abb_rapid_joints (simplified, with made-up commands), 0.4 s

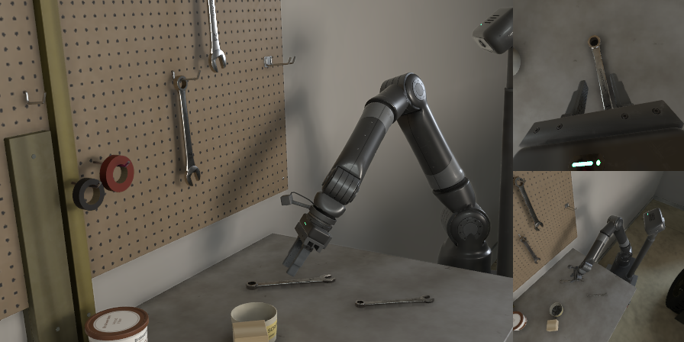R joints -20 22 53 108 121 -43 75, 380 519 48, 47 30 -83, 53 -85 0, 43. Camera -158 1784 619, 42 -87 -24, -90 -43 -5
MoveAbsJ [-20.2,22.4,53.3,107.7,120.9,-43.4,74.5], v10, fine, tool0;
g_MoveTo 43.1;

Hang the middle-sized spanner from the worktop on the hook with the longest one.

MoveAbsJ [-20.9,23.1,52.5,108.7,119.6,-42.4,76.3], v40, fine, tool0;
